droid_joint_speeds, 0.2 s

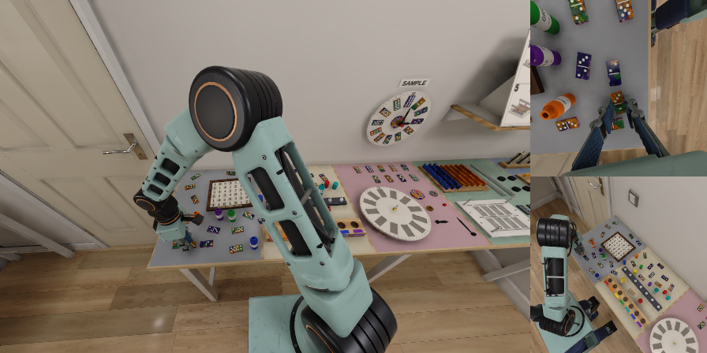R joints -35 38 27 107 -25 40 -25, 297 394 874, 0 0 -100, -98 -19 0, 23. Torso joints 361. Base. Head -3 45. Camera 1 131 1500, 71 -4 -71, -5 -100 0

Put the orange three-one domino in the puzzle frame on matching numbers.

[0.02, -0.03, 0.02, 0.00, 0.02, 0.03, -0.01, 0.85, 0.000, 0.000, 0.000, 0.00, 0.00, 0.00]
